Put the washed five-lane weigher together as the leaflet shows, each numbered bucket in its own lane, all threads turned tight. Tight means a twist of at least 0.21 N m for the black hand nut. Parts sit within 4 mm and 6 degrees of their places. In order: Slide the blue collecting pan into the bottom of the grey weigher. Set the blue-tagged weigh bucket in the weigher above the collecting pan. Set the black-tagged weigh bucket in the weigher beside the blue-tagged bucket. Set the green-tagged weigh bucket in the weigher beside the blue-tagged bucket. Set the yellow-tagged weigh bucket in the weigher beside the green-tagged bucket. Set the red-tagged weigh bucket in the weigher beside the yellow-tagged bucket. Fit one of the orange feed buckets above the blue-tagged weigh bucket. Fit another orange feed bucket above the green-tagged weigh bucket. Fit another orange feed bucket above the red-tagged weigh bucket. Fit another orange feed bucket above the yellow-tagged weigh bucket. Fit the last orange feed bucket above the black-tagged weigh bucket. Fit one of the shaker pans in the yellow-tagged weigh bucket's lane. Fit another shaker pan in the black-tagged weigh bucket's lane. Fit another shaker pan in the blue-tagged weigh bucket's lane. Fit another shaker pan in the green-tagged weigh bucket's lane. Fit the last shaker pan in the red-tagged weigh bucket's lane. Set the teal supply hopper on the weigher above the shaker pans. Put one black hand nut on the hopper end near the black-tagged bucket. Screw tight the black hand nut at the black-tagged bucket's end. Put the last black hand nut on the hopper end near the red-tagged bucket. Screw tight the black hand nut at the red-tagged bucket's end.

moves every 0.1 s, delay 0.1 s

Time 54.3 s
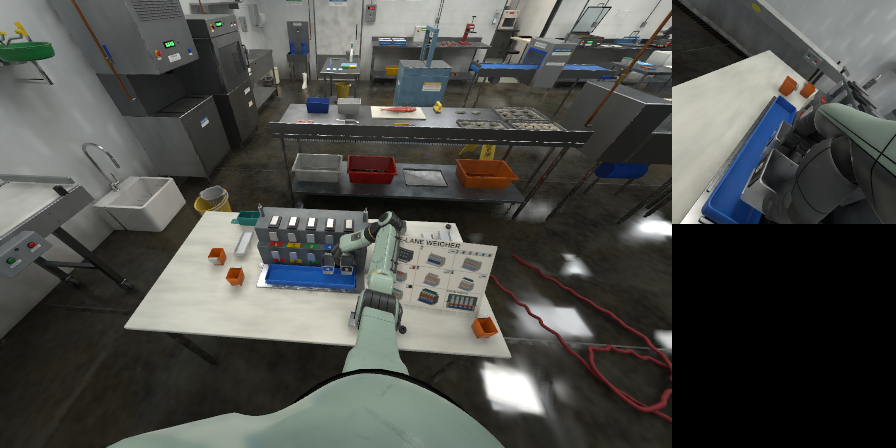C545 R516696392490600501401490507050t520522648i531591650m508591650r487552567e530638311 E526545

hold
Rt500512498i499495499m500494498
Rt500504500i500498500m500498500
Rt500499500i500501500m500501500
hold
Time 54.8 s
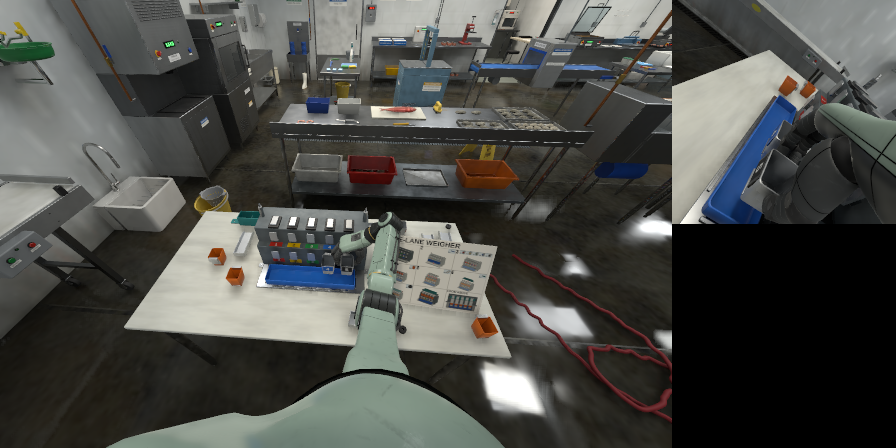C545 R516696392490600501401490507051t520520649i531591650m508591650r487552567e530638311 E526545

R500500500i500501500m500501500
Rt500500499i500501500m500502500
Rt500498500i500503500m500504500
Rt500497500i500503500m500505500
Rm500505500
